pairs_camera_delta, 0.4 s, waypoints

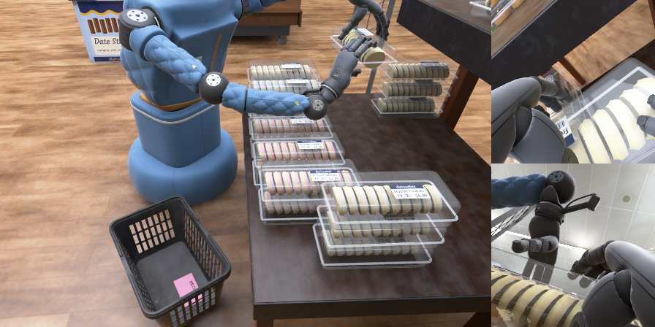R 347 -322 953, 80 -37 48, 2 -78 -62, 71, tips 17 1 123, 27 89 125, 6 89 124, -16 89 121. L 378 -402 1010, -1 78 63, -99 7 -10, 96, tips 17 28 115, 30 -111 120, 6 -111 121, -18 -111 119. Camera 1144, 0 -78 -62

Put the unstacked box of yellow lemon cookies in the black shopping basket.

R: position x=+0 y=+0 z=+0 grip=-18 thumb thumb_x=+1 thumb_y=+25 thumb_z=+0 index index_x=-1 index_y=-9 index_z=+0 middle middle_x=+0 middle_y=-5 middle_z=+0 ring ring_x=+0 ring_y=-5 ring_z=+0 | L: position x=+0 y=-1 z=-1 thumb thumb_x=+0 thumb_y=-19 thumb_z=+8 index index_x=+0 index_y=+18 index_z=+5 middle middle_x=+0 middle_y=+4 middle_z=+0 ring ring_x=-2 ring_y=+7 ring_z=+2
